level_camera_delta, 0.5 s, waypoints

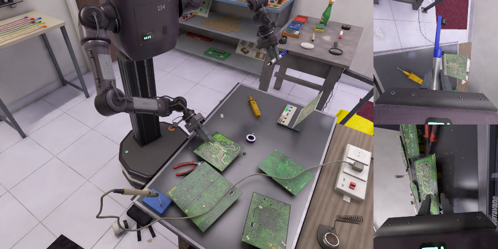R 99 816 742, 63 53 -57, -39 85 35, 24. L 451 603 1104, 44 85 -30, 59 -52 -62, 18. Base. Camera 847, 0 70 72, 100 0 0

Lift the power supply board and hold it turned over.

R508478493490500489500 L500500500500500500482 B500500500
